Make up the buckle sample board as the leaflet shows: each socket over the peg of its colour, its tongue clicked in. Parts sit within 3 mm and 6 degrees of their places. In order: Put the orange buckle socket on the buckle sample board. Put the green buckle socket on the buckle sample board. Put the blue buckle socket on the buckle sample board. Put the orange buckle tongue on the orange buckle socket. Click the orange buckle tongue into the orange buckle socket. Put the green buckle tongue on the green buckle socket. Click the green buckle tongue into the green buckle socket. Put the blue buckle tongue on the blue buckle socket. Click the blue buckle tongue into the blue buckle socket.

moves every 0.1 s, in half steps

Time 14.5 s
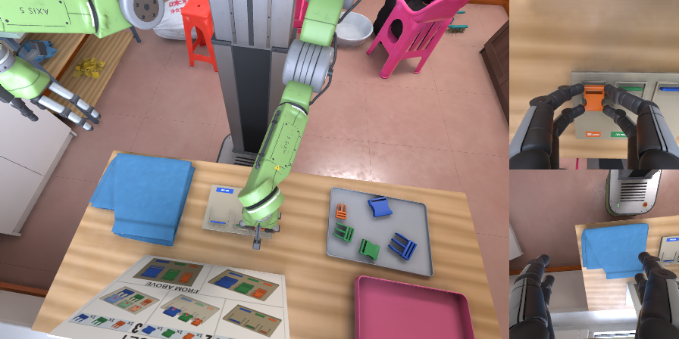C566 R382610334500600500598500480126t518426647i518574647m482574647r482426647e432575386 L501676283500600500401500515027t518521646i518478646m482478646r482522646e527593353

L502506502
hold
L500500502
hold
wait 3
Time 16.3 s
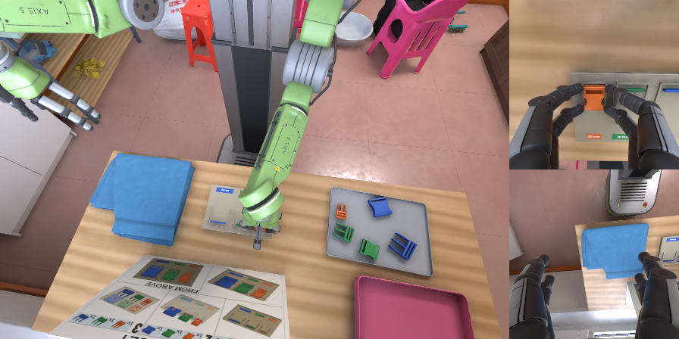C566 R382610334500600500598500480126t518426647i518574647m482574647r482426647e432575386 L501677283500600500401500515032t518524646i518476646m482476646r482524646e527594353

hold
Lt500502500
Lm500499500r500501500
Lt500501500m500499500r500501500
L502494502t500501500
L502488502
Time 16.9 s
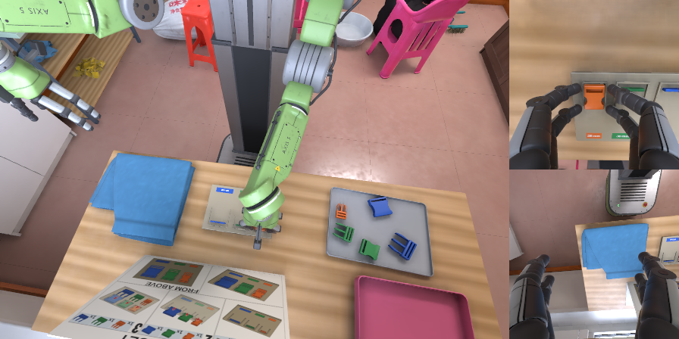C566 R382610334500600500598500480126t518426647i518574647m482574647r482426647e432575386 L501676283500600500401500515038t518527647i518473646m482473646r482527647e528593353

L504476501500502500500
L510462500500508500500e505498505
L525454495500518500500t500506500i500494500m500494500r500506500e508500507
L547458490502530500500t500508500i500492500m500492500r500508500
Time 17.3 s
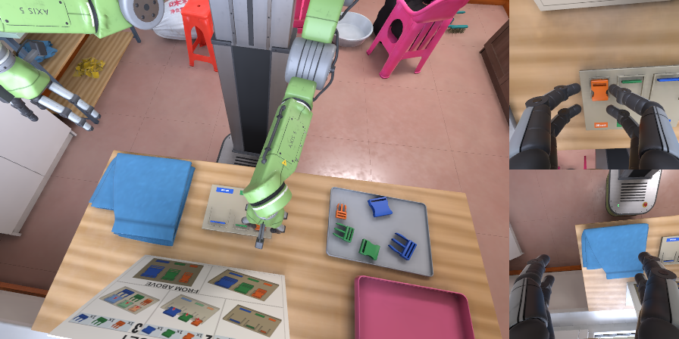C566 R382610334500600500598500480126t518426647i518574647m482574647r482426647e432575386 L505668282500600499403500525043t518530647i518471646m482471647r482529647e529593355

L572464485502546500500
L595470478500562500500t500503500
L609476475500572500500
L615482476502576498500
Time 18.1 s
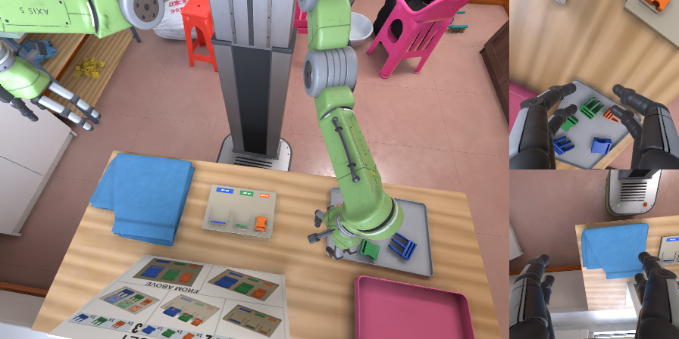C566 R382610334500600500598500480126t518426647i518574647m482574647r482426647e432575386 L551662272499600500474499597053t518535647i518466646m482465646r482535646e538593349

L613514474500576498500
L615522474500578498500
L603526476500570498500
L586526480500558498500
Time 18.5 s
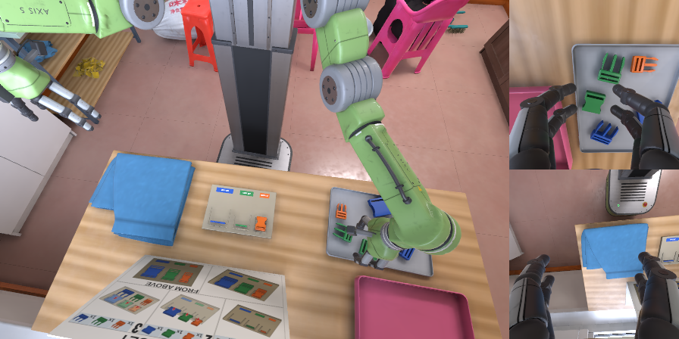C566 R382610334500600500598500480126t518426647i518574647m482574647r482426647e432575386 L574667266499600501527499596053t518535647i518466646m482465646r482535646e547592338

L563522487500542498500
L539516492498528498500
L520510496498514498500
hold
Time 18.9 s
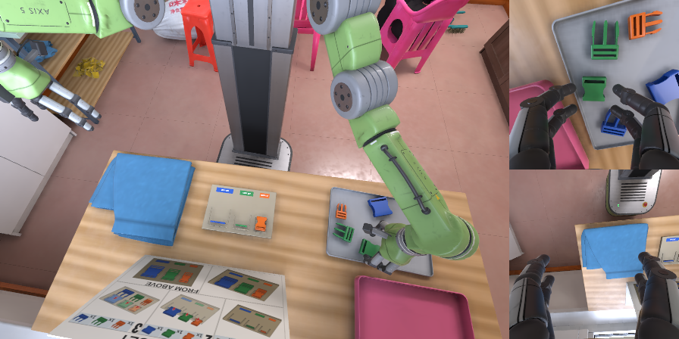C566 R383610334500600500598500480126t518426647i518574647m482574647r482426647e432575386 L582670264499600501544500590053t518535647i518466646m482465646r482535646e552590333

L500500502
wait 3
L498498500
hold
L498498500
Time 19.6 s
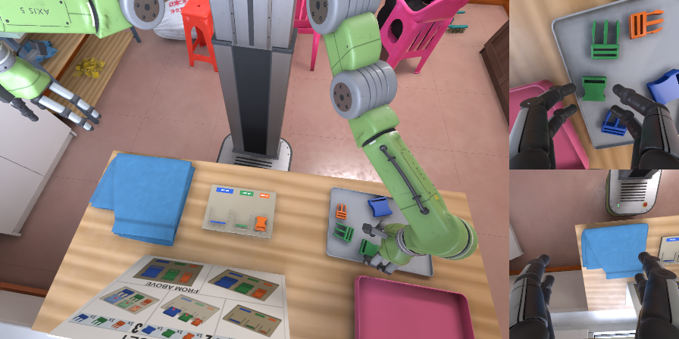C566 R382610334500600500598500480126t518426647i518574647m482574647r482426647e432575386 L582670264500600500544500590053t518535647i518466646m482465646r482535646e552591333

hold
hold
L501512504
L501526506
L501528506
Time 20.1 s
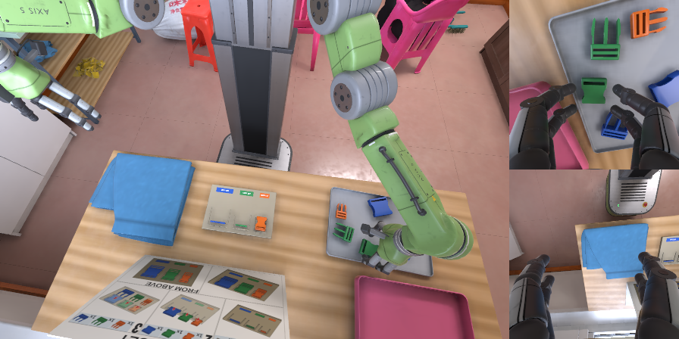C566 R382610334500600500598500480126t518426647i518574647m482574647r482426647e432575386 L582673265500600501544500590053t518535647i518466646m482465646r482535646e552591333

L501522504
L501514506
L504508509
L505506513
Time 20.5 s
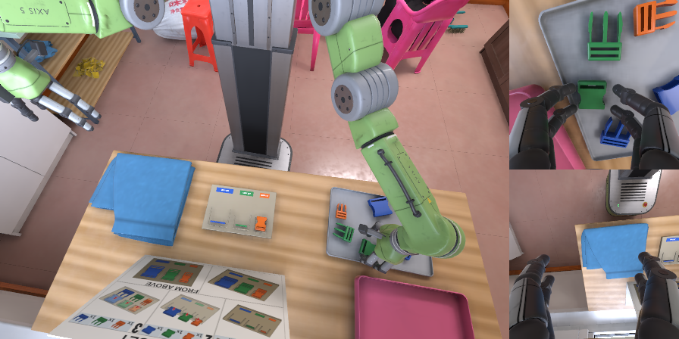C566 R383610334500600500598500480126t518426647i518574647m482574647r482426647e432575386 L582677266500600501544500590053t518535647i518466646m482465646r482535646e553591333

L505504513
L502504508
L501506504
hold
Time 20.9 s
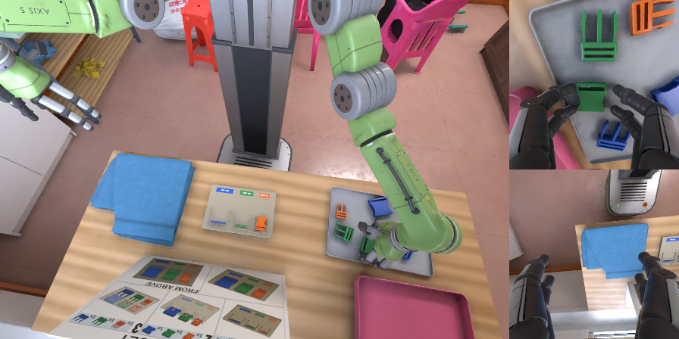C566 R382610334500600500598500480126t518426647i518574647m482574647r482426647e432575386 L583679267500600500544500590053t518535647i518466646m482465646r482535646e553592334

hold
hold
Lt500495500i500505500m500505500r500495500
hold
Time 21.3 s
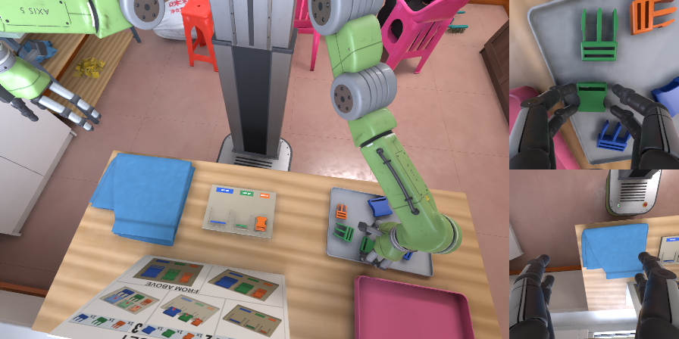C566 R382610334500600500598500480126t518426647i518574647m482574647r482426647e432575386 L583679267500600500544500590049t518532647i518467646m482467646r482533647e553592334

Lt500495500m500505500r500495500
Lt500499500i500501500m500501500r500499500
Lt500495499i500506499m500506499r500494499
Lt500492498i500512497m500511497r500489497
Lt500490498i500514497m500514497r500486497
hold
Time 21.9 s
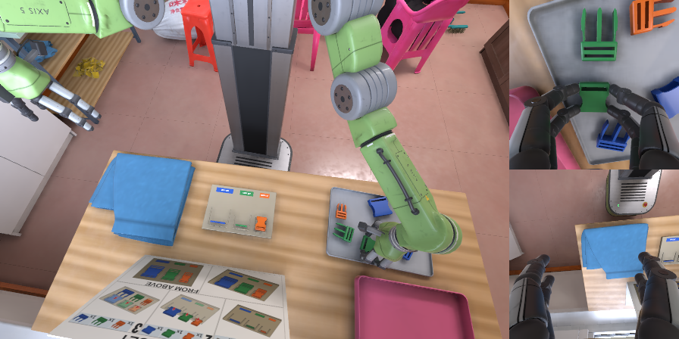C566 R382610334500600500598500480126t518426647i518574647m482574647r482426647e432575386 L583679267500600500544500590040t518528646i518472646m482472646r482528646e553592334

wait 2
L498492502
L498482502
L493468504500498500500
L483456506500492500500
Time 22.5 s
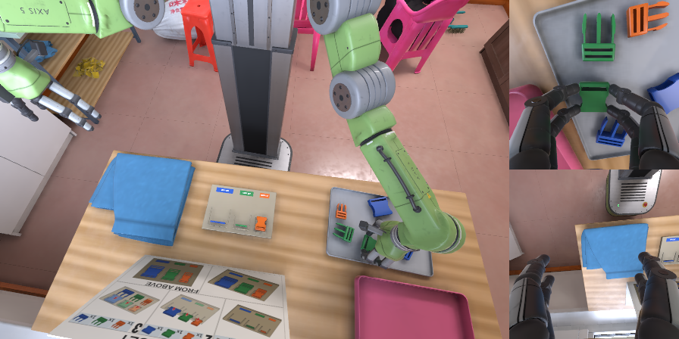C566 R383610334500600500598500480126t518426647i518574647m482574647r482426647e432575386 L583675267500600500543500590040t518528646i518472646m482472646r482528646e552592335

L462456512500478500500
L440462517500466500500
L413470523500452500500e460512541
L391476527500440500500e457516546
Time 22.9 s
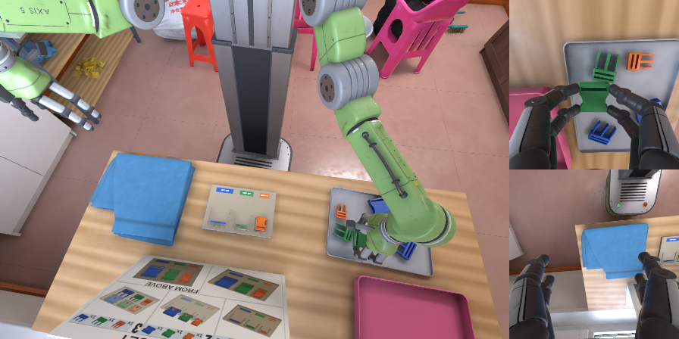C566 R383610334500600500598500480126t518426647i518574647m482574647r482426647e432575386 L570667270500600500520500598040t518528646i518472646m482472646r482528646e545594343

L381482529500434502500
L380486530500432502500
L382490531500432502500
L382496531500432502500
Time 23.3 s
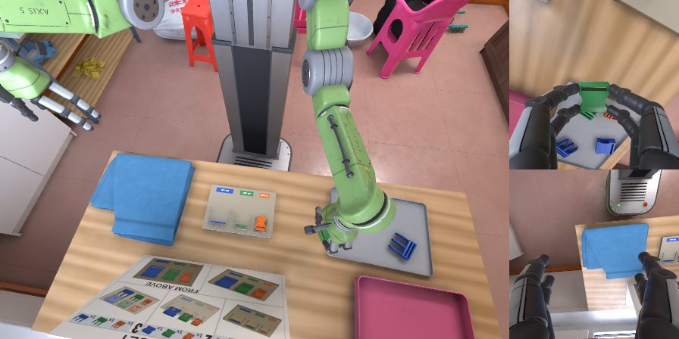C566 R382610334500600500598500480126t518426647i518574647m482574647r482426647e432575386 L545664276501600500471500596040t518528646i518472646m482472646r482528646e537595353

L381502529500432502500
L381506529500432502500
L380510532498432502500
L382516531498434502500
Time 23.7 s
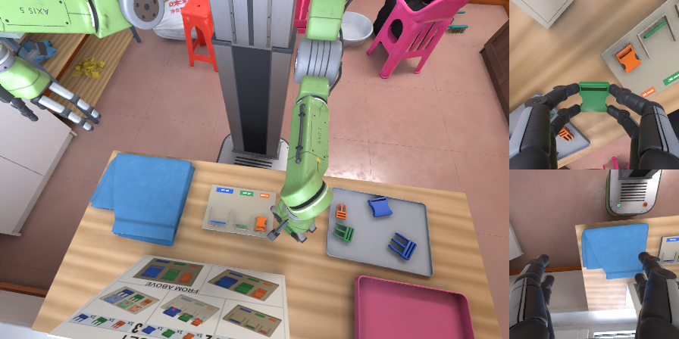C566 R382610334500600500598500480126t518426647i518574647m482574647r482426647e432575386 L519665282501600500428501570040t518528646i518472646m482472646r482528646e532594358

L380522532500432502500
L383524529499434504500
L401526525499444504500
L421524521500454502500
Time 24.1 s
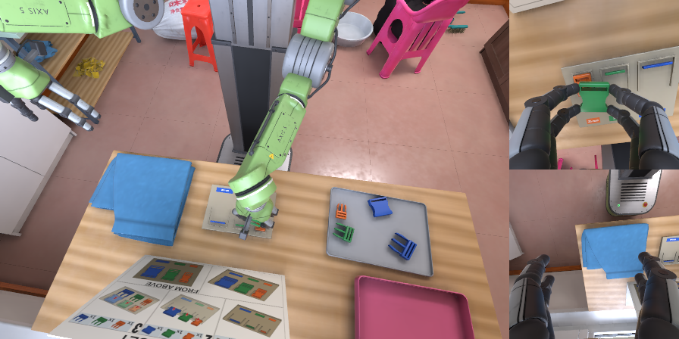C566 R382610334500600500598500480126t518426647i518574647m482574647r482426647e432575386 L495670288501600500405501530040t518528646i518472646m482472646r482528646e527593357

L446520516500468502500
L467514509498482502500
L485508505498492502500
hold
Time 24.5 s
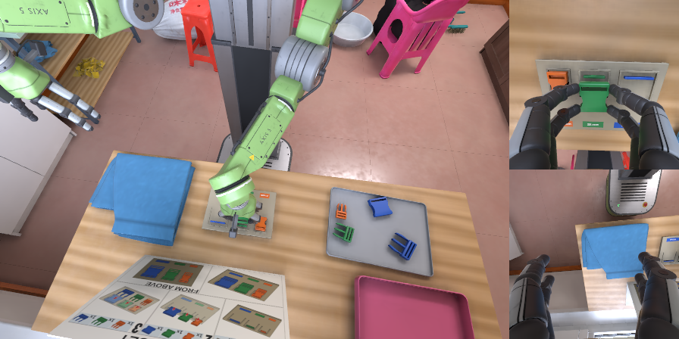C566 R382610334500600500598500480126t518426647i518574647m482574647r482426647e432575386 L486673290500600500401500514040t518528646i518472646m482472646r482528646e524593355

L503500503500500502500
hold
L502500500
L501500494500502500500
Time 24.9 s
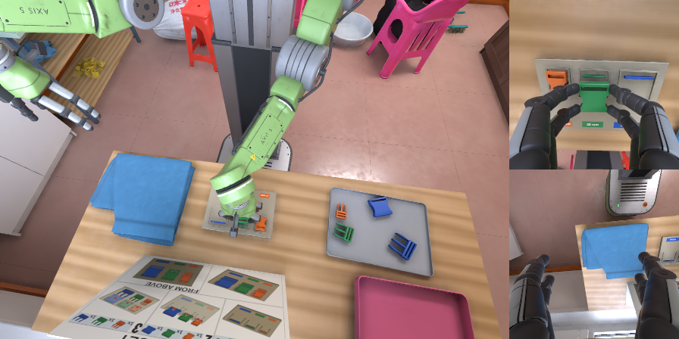C566 R382610334500600500598500480126t518426647i518574647m482574647r482426647e432575386 L487673290500600500401500513040t518528646i518472646m482472646r482528646e524593355

L499502488
L499504488500502500500
L500504490500502500500
L501504496
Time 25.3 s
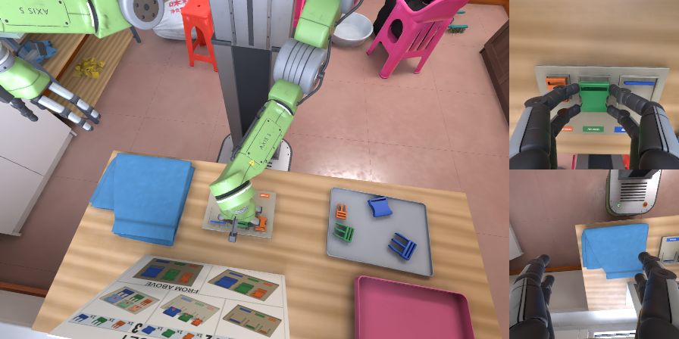C566 R382610334500600500598500480126t518426647i518574647m482574647r482426647e432575386 L486674287500600500401500515040t518528646i518472646m482472646r482528646e523593352

L502502500
L502504502
L502506502
L500508502
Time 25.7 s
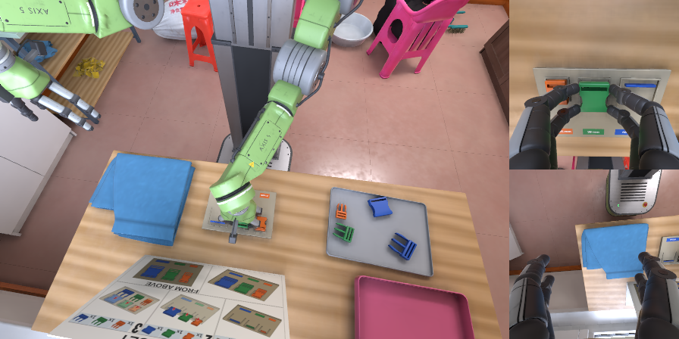C566 R382610334500600500598500480126t518426647i518574647m482574647r482426647e432575386 L486675287500600500401500515040t518528646i518472646m482472646r482528646e523593352

L500506502
hold
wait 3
L503500503
hold
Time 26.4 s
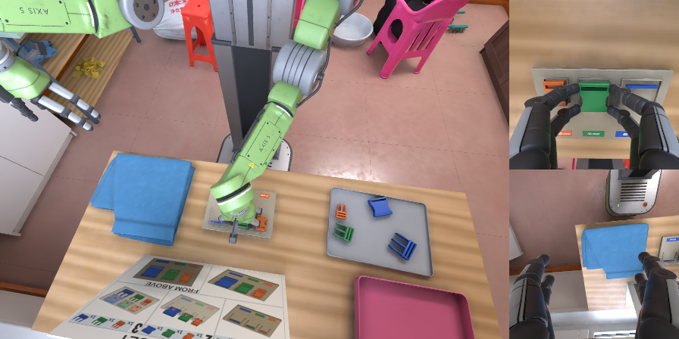C566 R382610334500600500598500480126t518426647i518574647m482574647r482426647e432575386 L486676287500600500401500515040t518528646i518472646m482472646r482528646e523593352

hold
Lt500494498i500509498m500509498r500491498
Lt500498499i500503499m500503499r500497499
Lt500501500i500499500m500499500r500501500
Lt500501500i500499500m500499500r500501500
Lt500502500i500498500m500498500r500502500
Lt500502500i500498500m500498500r500502500
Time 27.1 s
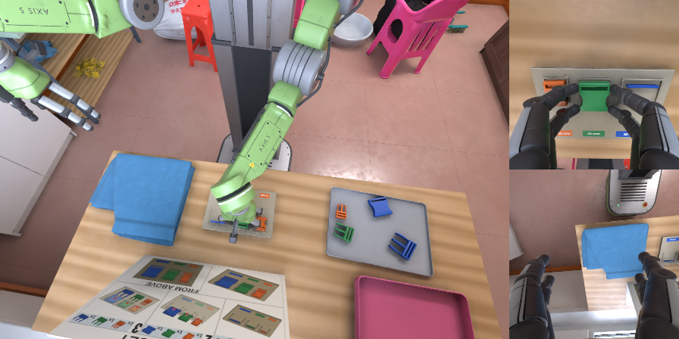C566 R382610334500600500598500480126t518426647i518574647m482574647r482426647e432575386 L487677287500600500401500515045t518530646i518470646m482470646r482531646e523593352

L502498502t500503500i500496500m500497500r500503500
Lt500503500i500498500
Li500498500m500498500
hold
Lm500499500r500501500
L500492502
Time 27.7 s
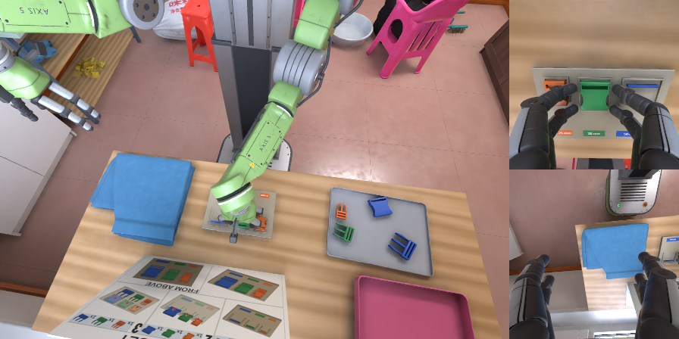C566 R382610334500600500598500480126t518426647i518574647m482574647r482426647e432575386 L487676287500600500401500515051t518533646i518467646m482467646r482533646e523593352

L502484502500502500500
L509470502500506500500
L517458503500512500500t500503500i500497500m500496500r500503500e511498514
L533458503500524500500t500507500i500493500m500493500r500507500e516504519
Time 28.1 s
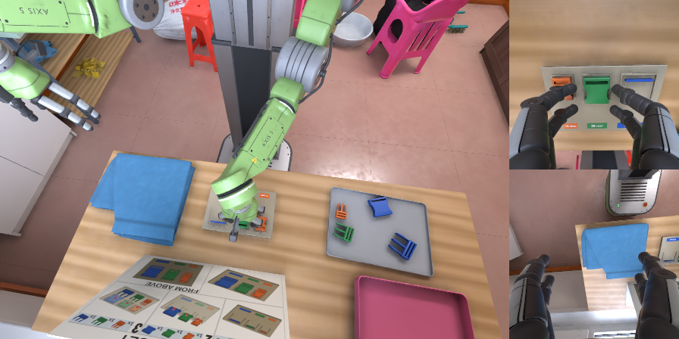C566 R382610334500600500598500480126t518426647i518574647m482574647r482426647e432575386 L488671287500600500402500520052t518534646i518466646m482466646r482534646e524592354

L554464505500538500500
L579472506500556500500
L600478507502570500500
L606480510502578498500
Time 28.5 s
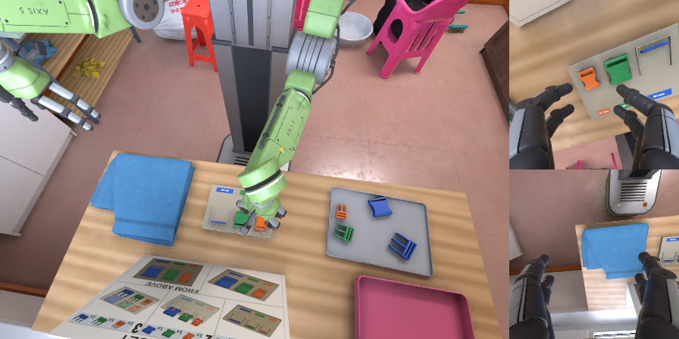C566 R382610334500600500598500480126t518426647i518574647m482574647r482426647e432575386 L504664288499600500417499556064t518540646i518460646m482460646r482540646e531593361

L606484510502578498500
L606488508502578498500
L608492508500578498500
L608496510500580498500
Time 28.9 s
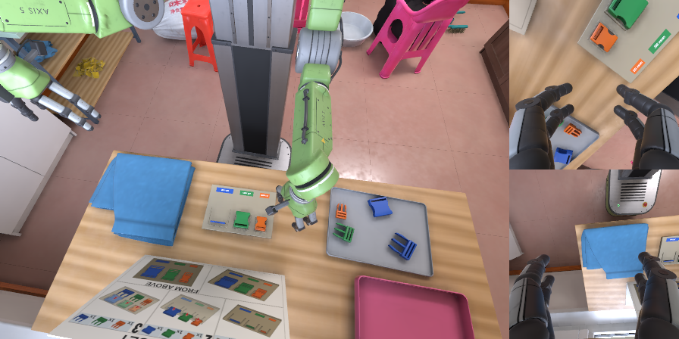C566 R382610334500600500598500480126t518426647i518574647m482574647r482426647e432575386 L527661290499600500463500593064t518540646i518460646m482460646r482540646e535595367

L606498510502578498500
L608500510502578498500
L608502510502580498500
L608506508500578498500
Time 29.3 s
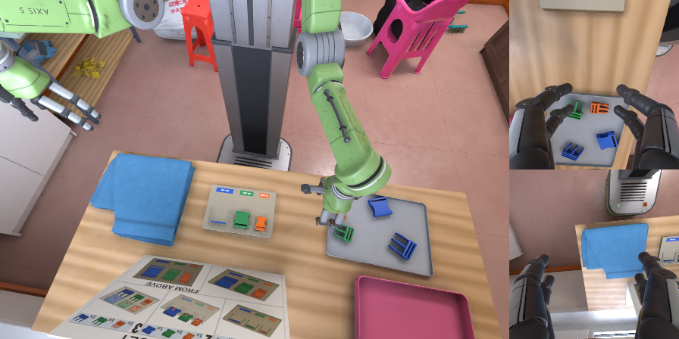C566 R382610334500600500598500480126t518426647i518574647m482574647r482426647e432575386 L550661292499600500522500598064t518540646i518460646m482460646r482540646e536596368

L606510508500578498500
L606512508500578498500
L608514508502580498500
L608518510502578498500
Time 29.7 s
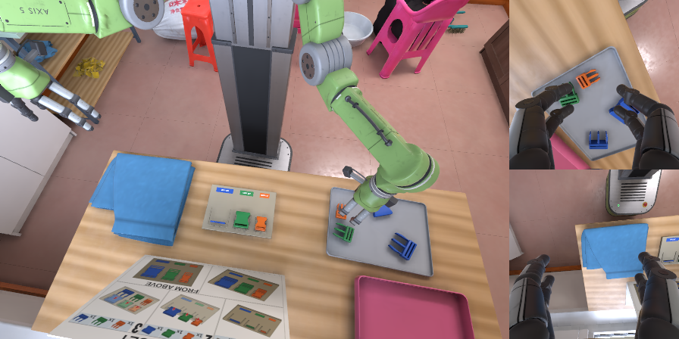C566 R382610334500600500598500480126t518426647i518574647m482574647r482426647e432575386 L573664294499600500572501569064t518540646i518460646m482460646r482540646e540598363

L604522509500576498500
L590522508500566498500
L573520507500552498500
L548516506500536498500
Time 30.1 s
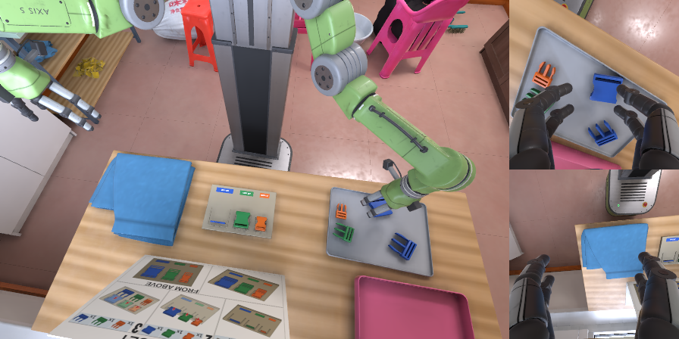C566 R383610334500600500598500480126t518426647i518574647m482574647r482426647e432575386 L592669295499600500596501527064t518540646i518460646m482460646r482540646e547599357

L529512504500522498500
hold
L502500502500502498500
hold
